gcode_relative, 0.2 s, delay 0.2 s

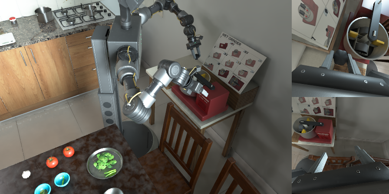R 466 -404 470, 56 36 -75, 71 -67 20, 87. L 562 273 258, 34 -43 -84, -79 -61 0, 40. Base. Camera 239 -1383 1314, -4 74 -67, 100 5 -1

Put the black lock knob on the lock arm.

T1 G91 G1 X18.7 Y24.9 Z-5.0 A-2.9 B1.0 C1.6 S80.0
T2 G91 G1 X4.4 Y-44.8 Z8.7 A0.0 B-0.1 C1.1 S30.4
